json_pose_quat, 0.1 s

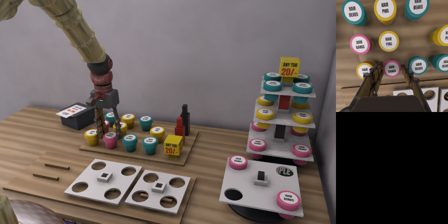R 636 164 72, 0 0 -100, 9 -100 0, 56. Base. Camera -122 -487 618, 80 42 -43, 45 -89 -4
{"arm": {"position": [0.636, 0.164, 0.072], "rotation": [0.002, 0.999, 0.047, 0.001], "gripper": 0.056}, "base": [0.000, 0.000, 0.000]}

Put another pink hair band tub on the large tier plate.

{"arm": {"position": [0.636, 0.165, 0.080], "rotation": [0.001, 0.999, 0.047, 0.002], "gripper": 0.053}}
